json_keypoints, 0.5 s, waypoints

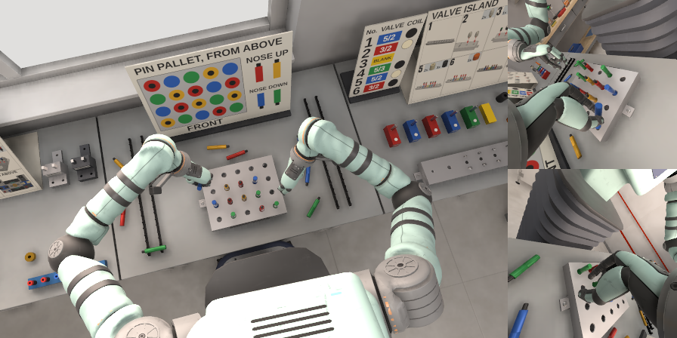R 334 -124 100, 3 3 -100, -64 77 1, 13, tips 13 21 105, 13 58 105, 5 37 62. L 395 113 97, -1 13 -99, 33 93 12, 1, tips 13 -30 105, 14 -50 106, 6 -37 55. Base. Camera 145 22 1088, 25 -6 -97, -24 -97 0
{"right": {"points": [330.3, -128.1, 219.7, 344.2, -136.8, 99.6, 322.9, -111.0, 99.9], "thumb": [12.7, 21.4, 104.5], "index": [12.6, 58.1, 105.2], "middle": [5.5, 36.8, 61.7]}, "left": {"points": [395.6, 97.8, 216.1, 398.3, 123.5, 98.4, 391.1, 103.4, 95.8], "thumb": [12.6, -29.7, 104.6], "index": [13.5, -50.3, 106.1], "middle": [5.7, -37.2, 55.2]}, "base": [0.0, 0.0, 0.000]}

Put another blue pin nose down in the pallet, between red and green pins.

{"right": {"points": [417.1, -176.2, 178.2, 362.9, -193.2, 71.2, 361.7, -159.8, 71.7], "thumb": [12.7, 21.5, 104.5], "index": [12.5, 57.9, 105.2], "middle": [5.4, 36.9, 62.2]}, "left": {"points": [491.0, 58.2, 204.4, 428.6, 75.5, 102.9, 432.5, 56.2, 99.2], "thumb": [13.4, -37.4, 102.4], "index": [14.5, -42.4, 103.9], "middle": [5.6, -37.1, 55.1]}, "base": [0.1, 0.0, 0.000]}
